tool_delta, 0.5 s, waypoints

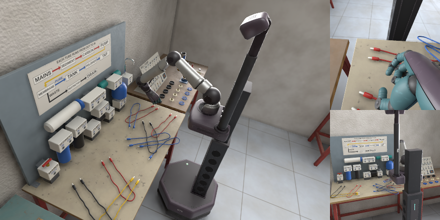R 80 1042 1432, 24 88 40, 76 9 -64, 15, tips 17 26 106, 17 69 108, 6 44 74, -10 40 66, -21 39 60. Base. Camera 1161, 9 62 78, 99 -14 0

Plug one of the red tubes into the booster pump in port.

R485480569504503471500t500500500i500500500m500500500r500500500l501500500 B500500500
